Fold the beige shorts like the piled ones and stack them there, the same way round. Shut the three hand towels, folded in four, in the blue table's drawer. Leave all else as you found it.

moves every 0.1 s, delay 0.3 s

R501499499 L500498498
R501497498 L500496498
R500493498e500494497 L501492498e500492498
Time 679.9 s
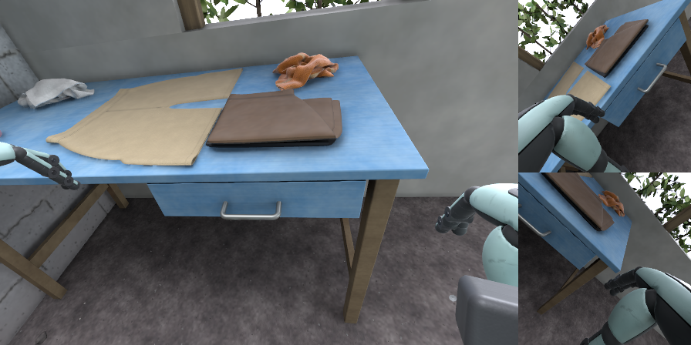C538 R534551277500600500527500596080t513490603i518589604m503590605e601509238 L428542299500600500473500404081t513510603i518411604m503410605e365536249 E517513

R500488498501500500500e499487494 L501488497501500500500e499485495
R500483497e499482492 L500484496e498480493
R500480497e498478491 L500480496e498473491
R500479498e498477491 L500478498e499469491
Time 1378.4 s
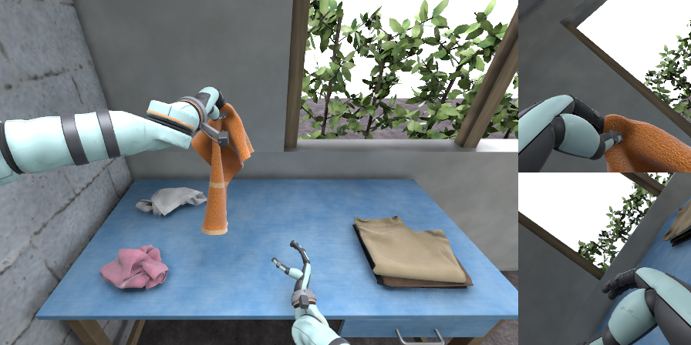C532 R518645371433474569572500570070t513498604i518581605m503581605e558621269 L476548394516567573485574435000t522463603i517451606m507456604e405534303 E500532

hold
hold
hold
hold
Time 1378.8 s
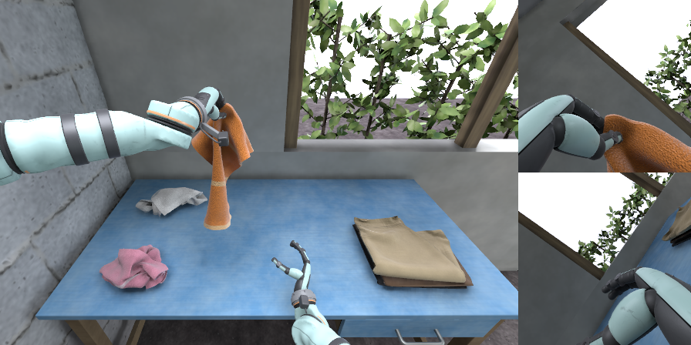C532 R518645371433474569572500570070t513498604i518581605m503581605e558621269 L476548394516567573485574435000t522463603i517451606m507456604e405534303 E500532

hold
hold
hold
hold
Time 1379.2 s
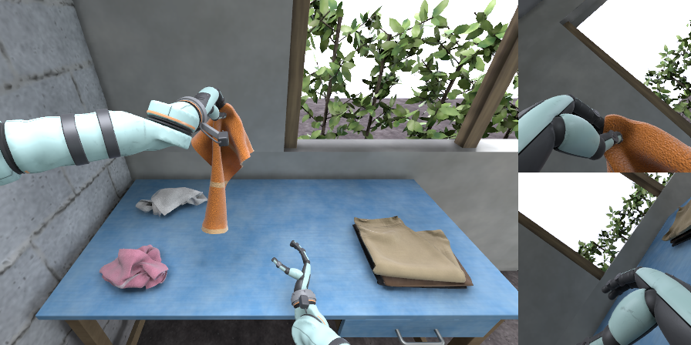C532 R518645371433474569572500570070t513498604i518581605m503581605e558621269 L476548394516567573485574435000t522463603i517451606m507456604e405534303 E500532

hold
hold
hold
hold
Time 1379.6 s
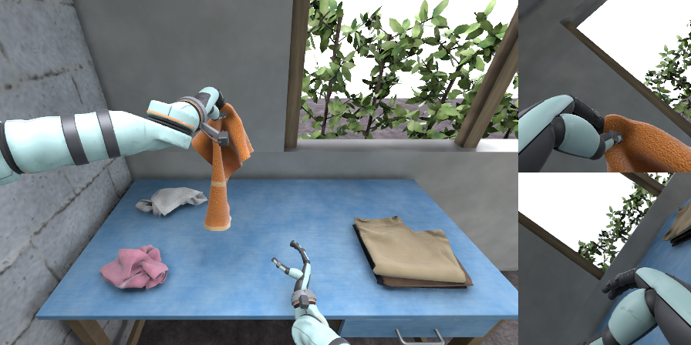C532 R518645371433474569572500570070t513498604i518581605m503581605e558621269 L476548394516567573485574435000t522463603i517451606m507456604e405534303 E500532

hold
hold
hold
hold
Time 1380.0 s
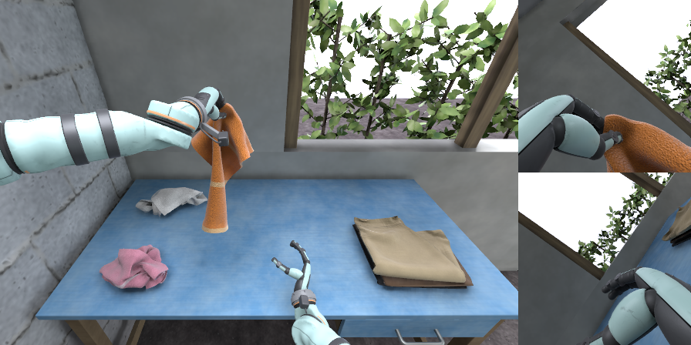C532 R518645371433474569572500570070t513498604i518581605m503581605e558621269 L476548394516567573485574435000t522463603i517451606m507456604e405534303 E500532

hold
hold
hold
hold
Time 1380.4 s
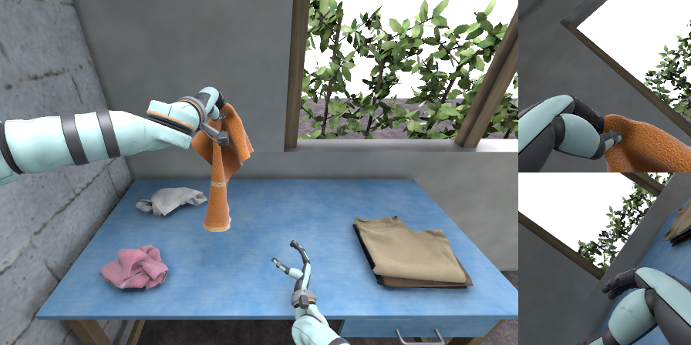C532 R518645371433474569572500570070t513498604i518581605m503581605e558621269 L476548394516567573485574435000t522463603i517451606m507456604e405534303 E500532

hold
L500498497 B502500500
L500498495 B504500500
L501499493 B506500500
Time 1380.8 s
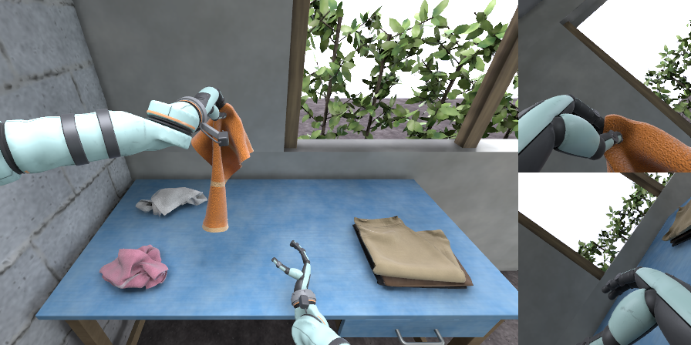C532 R518645371433474569572500570070t513498604i518581605m503581605e558621269 L476548394516567573485574435000t522463603i517451606m507456604e405534303 E500532

L501499491 B508500500
L500499489 B511499500
L500499487 B513499500
L501498486 B513500500
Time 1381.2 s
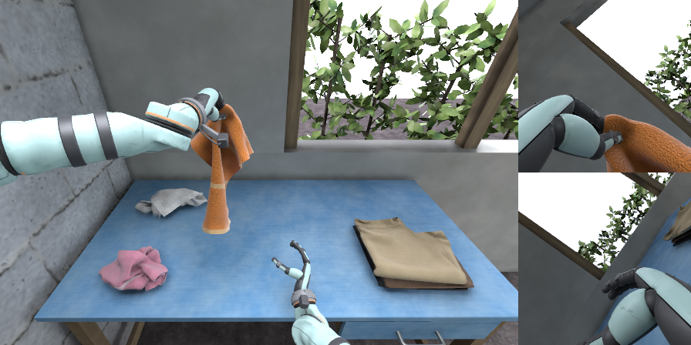C532 R518645371433474569572500570070t513498604i518581605m503581605e558621270 L476548391516567573485575435000t522463603i517451606m507456604e404534302 E500532

L501498485 B514500500
L500498483 B515499500
L499498484 B515499500
L501499486 B514500500
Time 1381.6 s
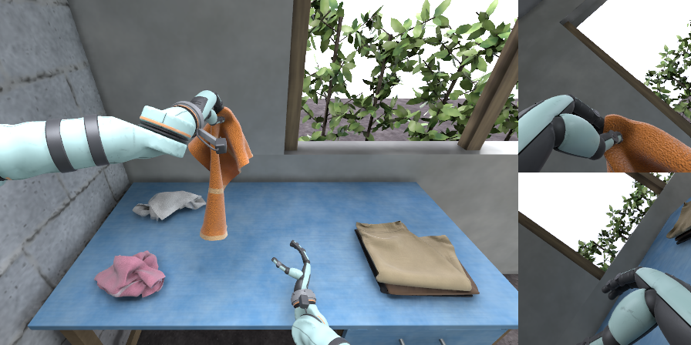C532 R518645371433474569572500570070t513498604i518581605m503581605e558621269 L476548385516567573485575435000t522463603i517451606m507456604e400534300 E500532

L501499487e496495496 B512500500
L500498488e496495496 B511500500
L500497488 B509500500
L500497491 B506499500
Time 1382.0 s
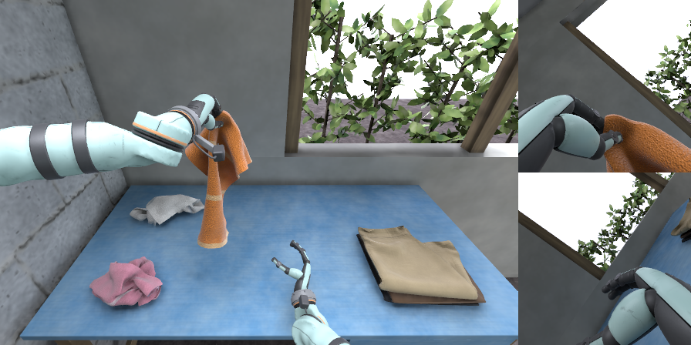C532 R518645371433474569572500570070t513498604i518581605m503581605e558621269 L475548379516567573485575435000t522463603i517451606m507456604e398533298 E500532

L500498494 B504499500
L502498496
hold
hold
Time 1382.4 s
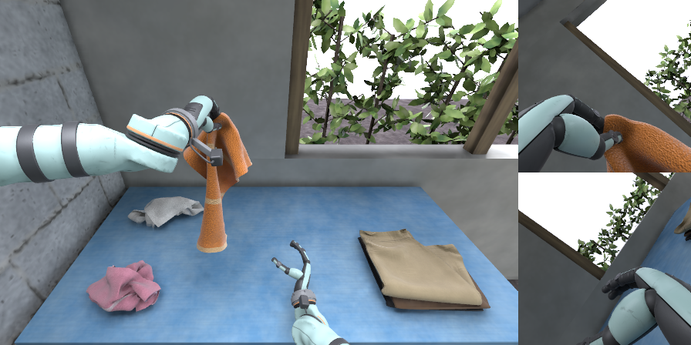C532 R518645371433474569572500570070t513498604i518581605m503581605e558621269 L475548376516567573485575435000t522463603i517451606m507456604e397532297 E500532

hold
hold
hold
hold
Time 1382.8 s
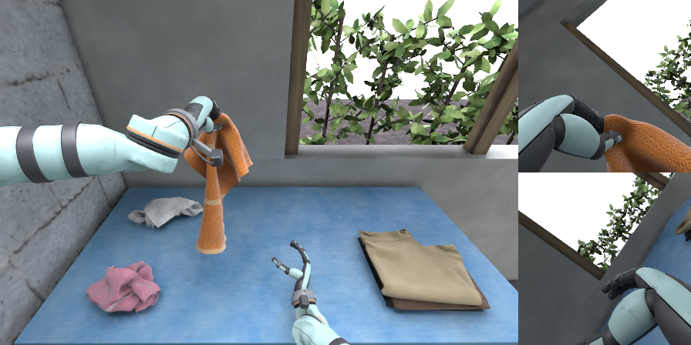C532 R518645371433474569572500570070t513498604i518581605m503581605e558621269 L475548376516567573485575435000t522463603i517451606m507456604e397532298 E500532

hold
hold
hold
R500499499
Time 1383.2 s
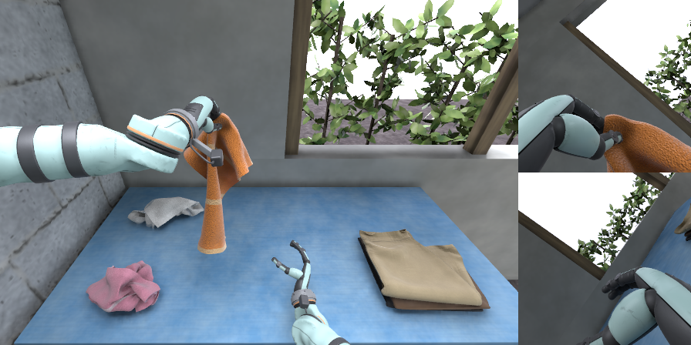C532 R518645371433474569572500570070t513498604i518581605m503581605e558621269 L475548376516567573485574435000t522463603i517451606m507456604e397532297 E500532

R501503499e498504500 L500497499e501502500
R501507499e498510498 Le501504500
R500510499e498516498 L501498498e501506500
R500512499e499518498 L501497498e501507500
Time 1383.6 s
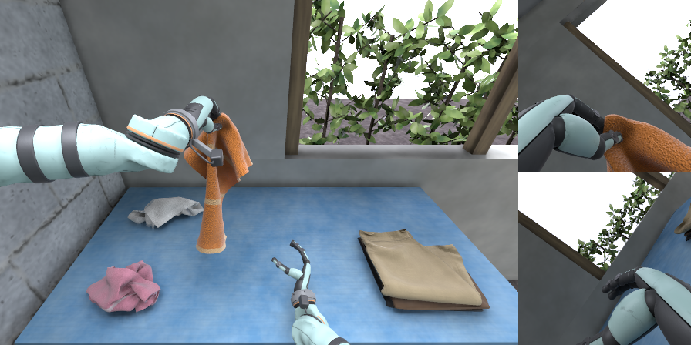C532 R518645371433474569572500570070t513498604i518581605m503581605e557621269 L475547376516567573485574435000t522463603i517451606m507456604e397532297 E500532

R500515499e499520498 Le501508500
R500516499e500522498 Le501509500
R501517499e500523498 Le501510500
R501518499e500523498 Le501511501
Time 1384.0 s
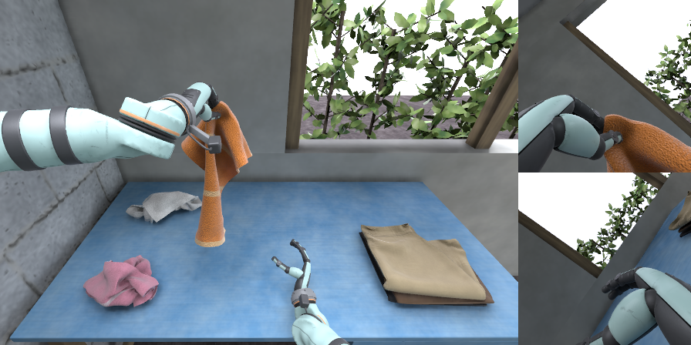C533 R518645369433474569572500570070t513498604i518581605m503581605e557622266 L475540375516567573485574435000t522463603i517451606m507456604e397528295 E500532

R500499501 L500506503
R500501501
hold
hold
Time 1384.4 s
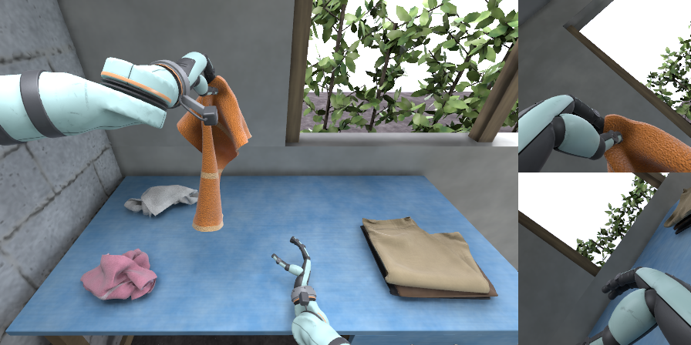C533 R517644369433474569572500570070t513498604i518581605m503581605e556623266 L475535374516566573485575435000t522463603i517451606m507456604e397525295 E500532

hold
hold
hold
R503498498500498500500 L502499498500502500500
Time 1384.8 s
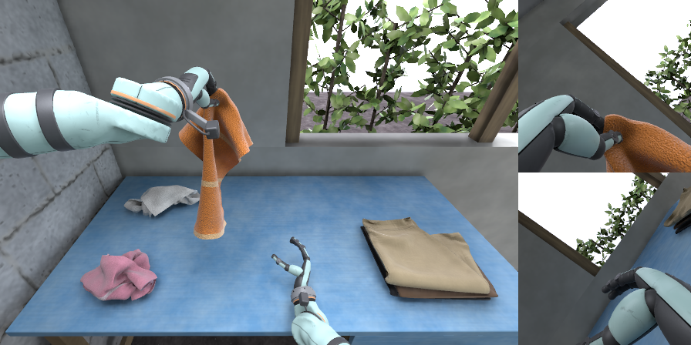C533 R517644369433474569572500570070t513498604i518581605m503581605e556622266 L475537374516567573485575435000t522463603i517451606m507456604e397527295 E500532

R506497497500496500500 L503498498500505500500
R509495495500494500500 L504497496500507500500
R512493493500492500500 L506496494500509500500
R512492492500492500500 L507496493500510500500
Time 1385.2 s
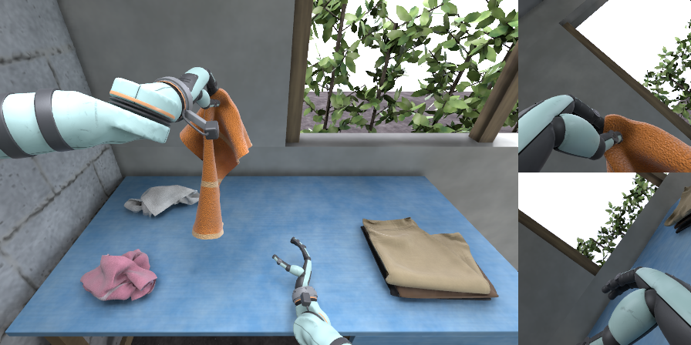C533 R519644368431474567570500572070t513498604i518581605m503581605e559623264 L476537373519567572483574435000t522463603i517451606m507456604e396527294 E500532

R512493492501492500500 L506496494500510500500
R512493494501491500500 L506497495500510500500
R511493495500491500500 L506497496500510500500
R511493494500491500500 L506497496500510500500
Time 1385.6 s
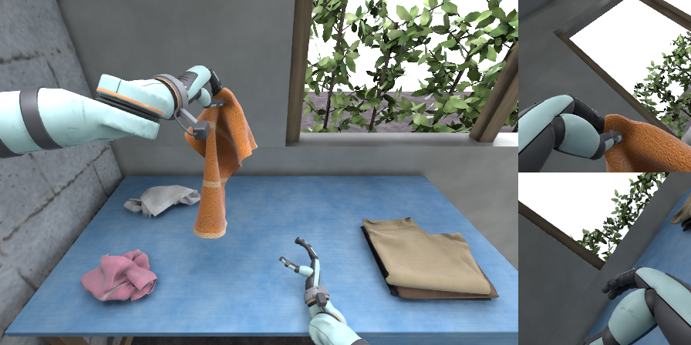C533 R523641365423474559561500579070t513498604i518581605m503581605e570623262 L478536371529567568474574438000t522463603i517451606m507456604e394527293 E500532

R511493494500492500500 L506497495500510500500e498495496
R511493494500492500500 L506496494500510500500e499496497
R511493494500491500500 L506496494500510500500e499498498
R510493495501491500500 L506497495500510500500e500497499
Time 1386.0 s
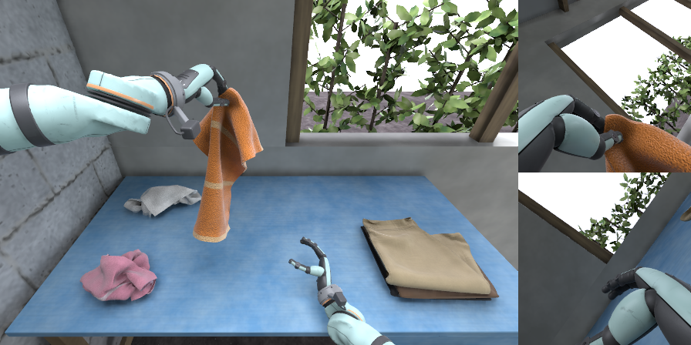C533 R528639362416475549550500587070t513498604i518581605m503581605e580620263 L481535370539567563465574443000t523463603i517451606m507457604e392526291 E500532

R509493495501492500500 L506497496500510500500e501496499
R509493495500492500500 L506497496500510499500e501496499
R509493496500491500500 L506497495500510499500
R508492496500491500500 L506496495500510500500
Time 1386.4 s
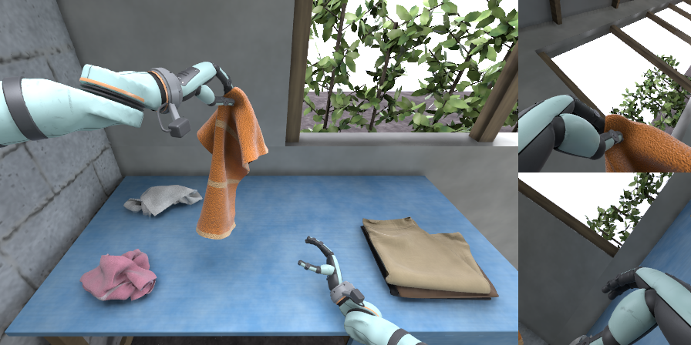C533 R532636360411474537539500592070t513498604i518581605m503581605e589614265 L484534368548567556456574449000t523463603i517451606m507457604e392524290 E500532

R508493496500492500500 L506497495500510500500
R508493496500492500500 L506497495500510500500
R508493496500492500500 L506497495500510500500
R508493496500492500500 L506497495500510500500
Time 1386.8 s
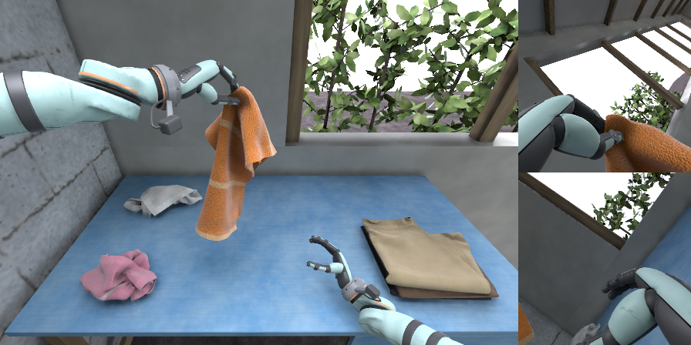C533 R535634358407474526527500596070t513498604i518581605m503581605e595609268 L487534366556567548449574456000t523463603i517451606m507457603e393520289 E500532

R507492497500492500500 L506497495500510500500
R507493497500492500500 L506497495500510500500
R507493497501492500500 L507497495500510500500
R507493497501492500500 L507497495500510500500
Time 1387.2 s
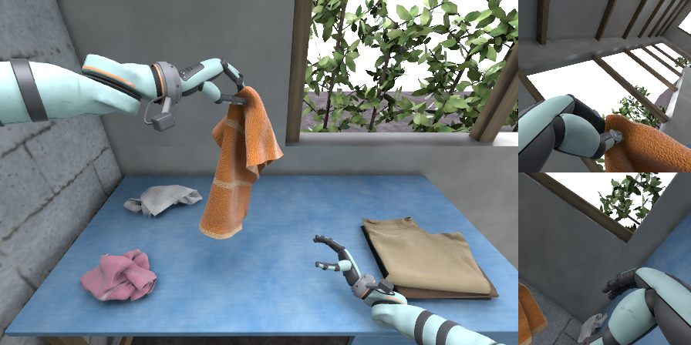C533 R539631356404474514515501599070t513498604i518581605m503581605e599603271 L490533364563567539443574465000t523463603i517451606m507458603e397515289 E500532

R506492497500492500500 L506497495500510500500
R506492497500492500500 L507497495500510500500
R506492497500492500500 L507497495500510500500
R505492497500492500500 L506497495500510500500
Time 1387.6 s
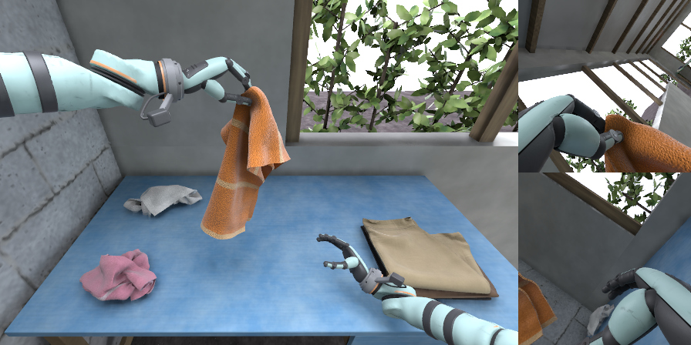C533 R542629355403474503503500600070t513498604i518581605m503581605e600599275 L494532362568567529438574474000t524463603i517452606m506458603e401513290 E500532

R505492497500492500500 L506497495500510500500
R505492498500492500500 L507497495500509500500
R505493498500492500500 L506498495500509500500
R503494498500494500500 L504498496500507499500
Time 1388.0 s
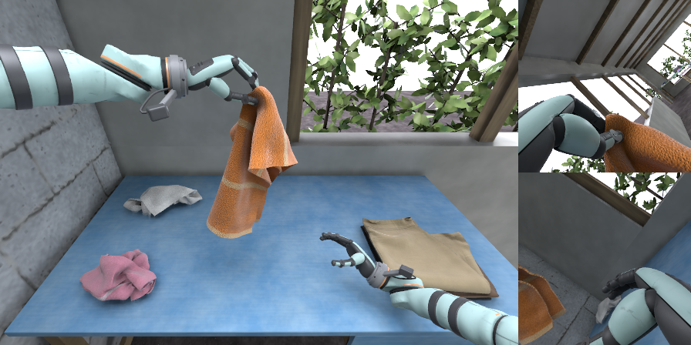C533 R544626354404474491490501600070t513498604i518581605m503581605e600595278 L497532360572567518435574484000t524463603i517452606m506459602e406512293 E500532

R501495498500496499500 L503498497500505499500
hold
R500498499501499500500
L500498498500500500500
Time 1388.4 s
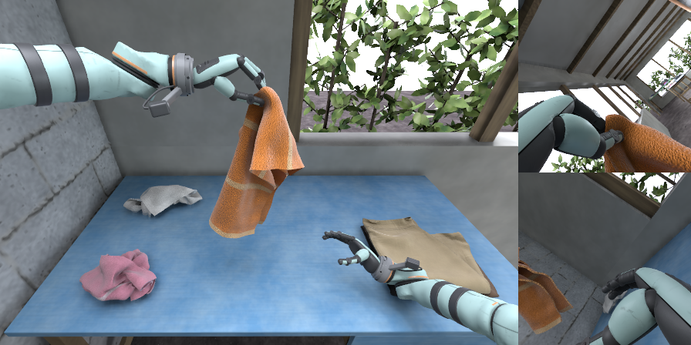C533 R546624353405474482481501598070t513498604i518581605m503581605e600593281 L499531359574567510434574491000t524463603i517452606m506459602e409513295 E500532

hold
hold
hold
hold
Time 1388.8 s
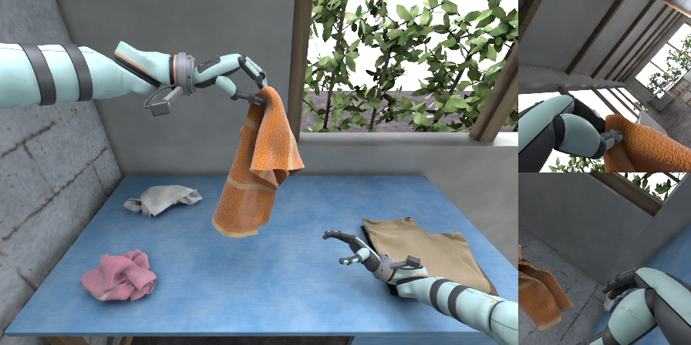C533 R547624353405474481480500598070t513498604i518581605m503581605e599593281 L500531359574567509434574491000t524463603i517452606m506459602e410513296 E500532

hold
hold
hold
hold
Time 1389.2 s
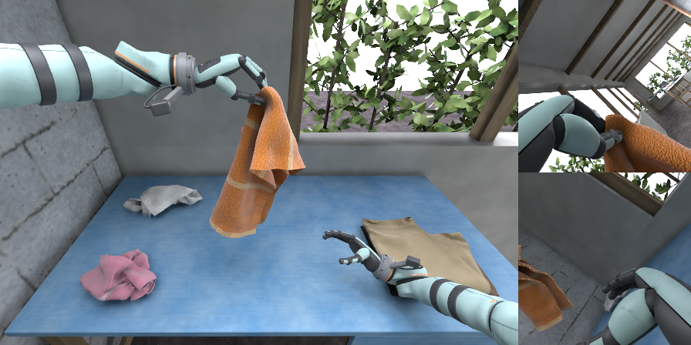C533 R546624353405474481480500598070t513498604i518581605m503581605e599593281 L500531359574567509434574491000t524463603i517452606m506459602e410513296 E500532

hold
hold
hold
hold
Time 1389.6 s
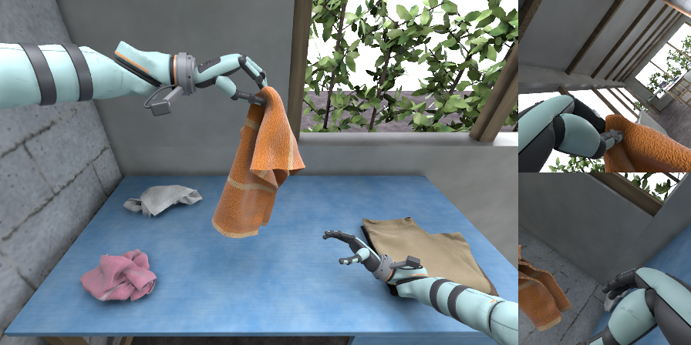C533 R546624353405474481480500598070t513498604i518581605m503581605e599593281 L500531359574567509434574491000t524463603i517452606m506459602e410513296 E500532

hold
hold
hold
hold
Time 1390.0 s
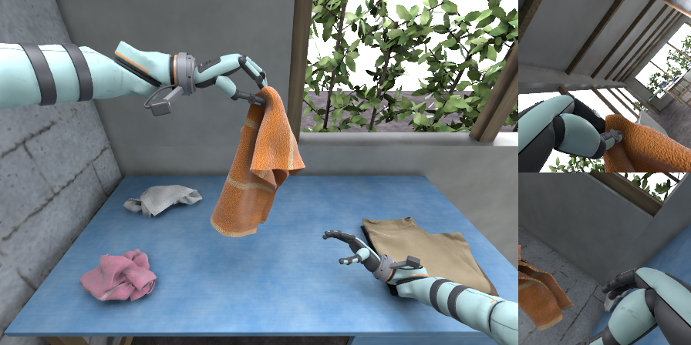C533 R546624353405474481480500598070t513498604i518581605m503581605e599593281 L500531359574567509434574491000t524463603i517452606m506459602e410513296 E500532

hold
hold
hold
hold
